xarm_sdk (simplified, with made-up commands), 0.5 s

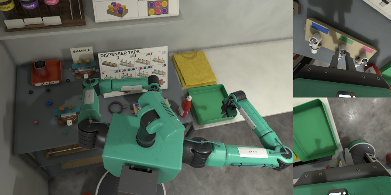R 452 -479 167, -1 1 -100, -95 -30 0, 17. L 494 -28 78, -12 -12 -99, 61 -80 2, 21. Base. Camera -324 30 1453, 53 -1 -85, 15 -98 10
right.set_servo_cartesian([451.5, -478.8, 167.1, 179.8, 0.4, -72.7])
right.set_gripper_position(131)
left.set_servo_cartesian([494.4, -28.4, 78.2, 178.8, 9.5, 37.0])
left.set_gripper_position(162)
base.move(0.0, 0.0, 0.0)

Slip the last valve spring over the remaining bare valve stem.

right.set_servo_cartesian([451.5, -478.7, 167.1, 179.8, 0.4, -72.7])
left.set_servo_cartesian([495.9, -20.3, 101.3, 178.2, 9.2, 36.0])
left.set_gripper_position(164)
